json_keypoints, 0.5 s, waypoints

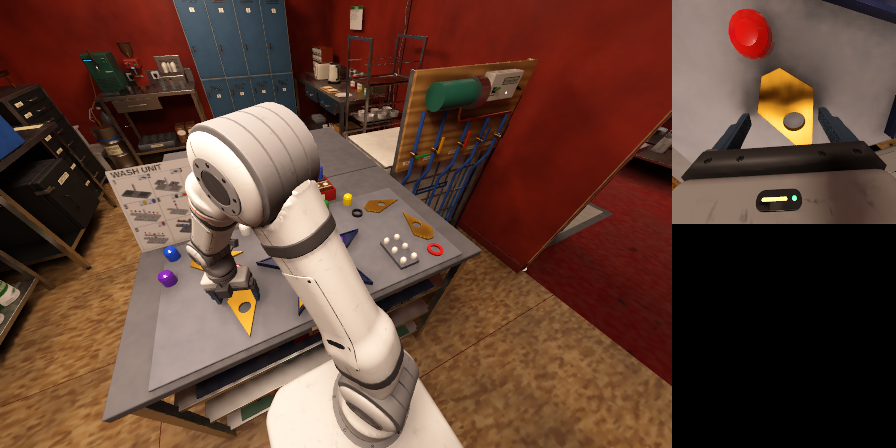R 428 223 923, 0 0 -100, -35 -94 0, 98. Base. Camera -2 114 1529, 66 -32 -68, -44 -90 0
{"arm": {"points": [427.2, 223.2, 1042.9, 448.2, 278.0, 922.9, 407.1, 167.8, 923.0]}, "base": [0.0, 0.0, 0.000]}

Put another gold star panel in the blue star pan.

{"arm": {"points": [427.2, 219.9, 1030.6, 448.4, 275.5, 910.9, 407.3, 165.2, 910.3]}, "base": [0.2, 0.0, 0.000]}
